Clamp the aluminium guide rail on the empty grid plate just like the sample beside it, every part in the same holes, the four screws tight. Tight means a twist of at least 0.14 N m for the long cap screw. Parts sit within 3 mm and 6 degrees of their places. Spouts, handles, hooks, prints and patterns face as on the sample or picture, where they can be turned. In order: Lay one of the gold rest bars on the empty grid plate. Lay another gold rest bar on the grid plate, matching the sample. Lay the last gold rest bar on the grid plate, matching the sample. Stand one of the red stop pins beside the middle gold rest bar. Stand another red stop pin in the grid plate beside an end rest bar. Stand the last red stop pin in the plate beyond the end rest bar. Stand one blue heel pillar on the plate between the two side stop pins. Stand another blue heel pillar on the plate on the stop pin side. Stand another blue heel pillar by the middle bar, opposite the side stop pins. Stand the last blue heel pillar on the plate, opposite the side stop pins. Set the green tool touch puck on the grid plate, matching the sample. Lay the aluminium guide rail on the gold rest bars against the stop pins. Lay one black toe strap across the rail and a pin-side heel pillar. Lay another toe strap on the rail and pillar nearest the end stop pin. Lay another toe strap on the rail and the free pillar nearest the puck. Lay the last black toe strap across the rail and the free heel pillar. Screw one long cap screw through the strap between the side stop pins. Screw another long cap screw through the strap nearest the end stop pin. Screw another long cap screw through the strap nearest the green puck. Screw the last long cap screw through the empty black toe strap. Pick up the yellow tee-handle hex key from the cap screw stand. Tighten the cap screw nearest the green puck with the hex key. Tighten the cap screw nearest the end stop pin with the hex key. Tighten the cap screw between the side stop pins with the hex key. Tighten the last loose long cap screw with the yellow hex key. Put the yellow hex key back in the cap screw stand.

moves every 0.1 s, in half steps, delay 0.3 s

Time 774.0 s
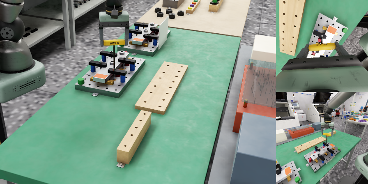C529 R482630581500600500400500496086e404526589

hold
R500502498500496500500
R500500498500488500500
R500496498500488500500
R500486500
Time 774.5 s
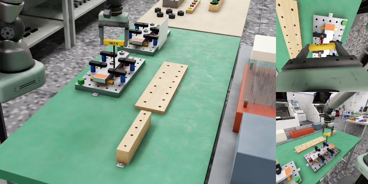C529 R482630581500600501401500511086e404526589

R500474500
R501468492
R506474452500504500500
R511486411500508500500
R516496389500508500500
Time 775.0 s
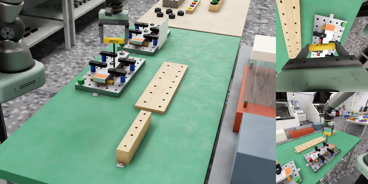C529 R482626580500600501400500505086e402526589

R516504383500508500500
R517506381500508500500
R517506379500506500500
R517506381498508500500
R517508381498508500500
